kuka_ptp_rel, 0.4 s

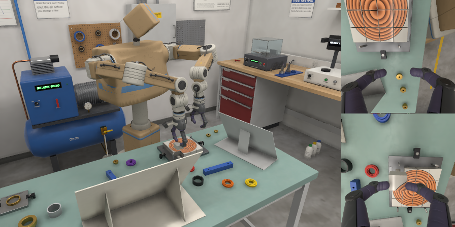R joints 97 5 -114 79 -68 10 5, 421 -119 96, 0 0 -100, -94 35 0, 31, tips 0 -25 130, 0 22 131. L joints 97 4 -111 88 -70 7 156, 385 98 98, 0 0 -100, -95 31 0, 47, tips 0 32 130, 0 -31 131. Torso joints 614. Base. Camera 1073 -913 728, -60 68 -41, 75 66 -1

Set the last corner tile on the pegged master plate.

R: PTP_REL {A1 -2.84, A2 -0.07, A3 -1.60, A4 -1.90, A5 2.11, A6 -1.59, A7 -1.92}
R: GRIP(16.7)
L: GRIP(46.8)
